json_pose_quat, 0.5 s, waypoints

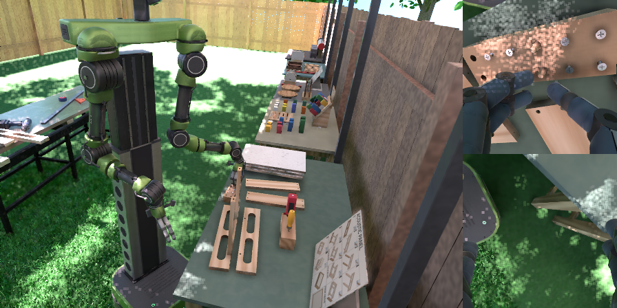R 312 -135 910, 33 10 -94, 92 -27 29, 126, tips 0 -75 146, 12 74 147, -12 74 147. L 210 466 853, 15 -21 -96, -8 97 -23, 13, tips 0 16 146, 12 -15 146, -12 -15 147. Base. Camera 1211 -748 1867, -59 67 -46, 73 68 6
{"right": {"position": [0.312, -0.135, 0.910], "rotation": [0.063, 0.781, 0.599, 0.163], "gripper": 0.126, "thumb": [0.000, -0.075, 0.146], "index": [0.012, 0.074, 0.147], "middle": [-0.012, 0.074, 0.147]}, "left": {"position": [0.210, 0.466, 0.853], "rotation": [0.072, -0.046, 0.990, -0.111], "gripper": 0.013, "thumb": [0.000, 0.016, 0.146], "index": [0.012, -0.015, 0.146], "middle": [-0.012, -0.015, 0.147]}, "base": [0.000, 0.000, 0.000]}

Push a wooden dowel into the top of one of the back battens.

{"right": {"rotation": [0.065, 0.781, 0.599, 0.162]}, "left": {"position": [0.209, 0.465, 0.835], "rotation": [0.072, -0.046, 0.990, -0.109], "gripper": 0.014, "index": [0.012, -0.015, 0.147]}, "base": [0.000, 0.000, 0.001]}
